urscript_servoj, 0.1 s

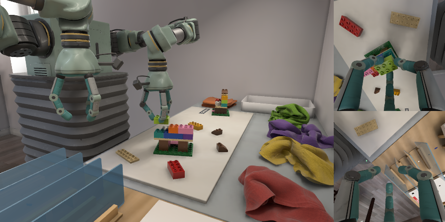R joints 114 59 -109 135 -111 100 -67, 352 -261 190, 0 0 -100, 33 -94 0, 47, tips 0 -31 147, 27 16 147, -27 16 147. L joints 98 11 -102 106 -114 93 -96, 423 -19 130, 2 0 -100, -95 -32 -2, 29, tips 0 19 145, 20 -11 146, -22 -11 146. Torso joints 357. Base. Camera 758 -608 317, -45 86 -24, 89 46 0
servoj([1.9926, 1.0270, -1.9083, 2.3495, -1.9327, 1.7369, -1.1708]) # right
rq_move(171) # right
set_thumb([0.000, -0.031, 0.147]) # right
set_index([0.027, 0.016, 0.147]) # right
set_middle([-0.027, 0.016, 0.147]) # right
servoj([1.7104, 0.1862, -1.7838, 1.8425, -1.9911, 1.6233, -1.6672]) # left
rq_move(204) # left
set_thumb([0.000, 0.019, 0.145]) # left
set_index([0.020, -0.011, 0.146]) # left
set_middle([-0.022, -0.011, 0.146]) # left
set_torso([0.357])
set_base([0.000, 0.000, 0.0000])

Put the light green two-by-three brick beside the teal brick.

rq_move(172) # right
set_thumb([0.000, -0.031, 0.146]) # right
servoj([1.7064, 0.1867, -1.7864, 1.8454, -1.9952, 1.6205, -1.6629]) # left
rq_move(231) # left
set_thumb([0.000, 0.008, 0.139]) # left
set_index([-0.001, -0.003, 0.136]) # left
set_middle([0.000, -0.003, 0.136]) # left
set_base([0.000, 0.000, 0.0001])
